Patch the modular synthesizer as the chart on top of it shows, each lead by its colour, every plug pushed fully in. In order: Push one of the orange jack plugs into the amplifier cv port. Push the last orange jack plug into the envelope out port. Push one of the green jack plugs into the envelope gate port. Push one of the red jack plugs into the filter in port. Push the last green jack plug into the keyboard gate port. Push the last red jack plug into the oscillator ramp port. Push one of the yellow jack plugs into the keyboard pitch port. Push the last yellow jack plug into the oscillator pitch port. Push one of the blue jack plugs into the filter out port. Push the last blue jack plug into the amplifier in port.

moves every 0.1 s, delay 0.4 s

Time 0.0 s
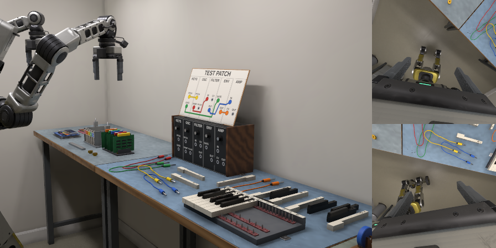C509 R422521662500600500586500449110e386492605 L334511714500600500586500449109e268485709

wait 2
R501500499
R502501497500499499500
R503502494501498499500
R504502492501498499500
R506503490501497499500
R507504489501496498500e507510487
R507504488502495497500e508513485
R508505486502495497500e507514484
R509506485502494497500e507516483
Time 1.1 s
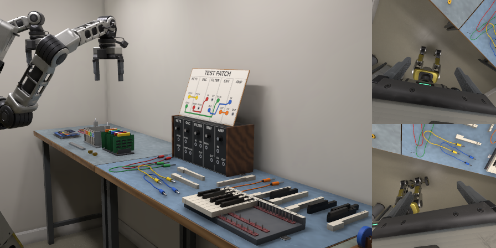C509 R424522659502600501587499452110e387494602 L334511714500600500586500449109e268485709

R510508486502493496500e509518483
R511509486502492495500e509521482
R512509487503491494500e510524483
R512509488503491493500e510527483
R512510490504490492500e511529485
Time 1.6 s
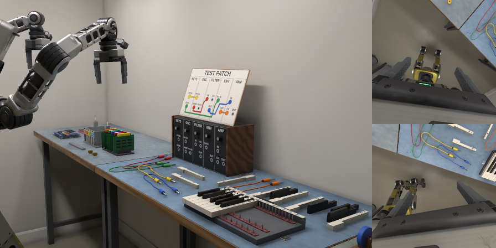C509 R428524652506600505592496460110e391502593 L334511714500600500586500449109e268485709

R512510492504489491500e512531487
R513510495504489490500e513533490
R513509499505488489500e514536493
R512507503505488488500e515537498
R511504506506488486500
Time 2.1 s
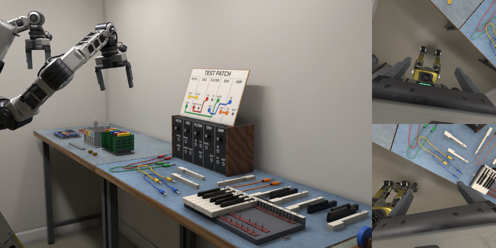C509 R434530646518597514596486476110e397517584 L334511714500600500586500449109e268485709

R510501509507488484500
R509497513507489483500
R508493516508489482500
R505487519509490480500
R503482520510491478500e515535530
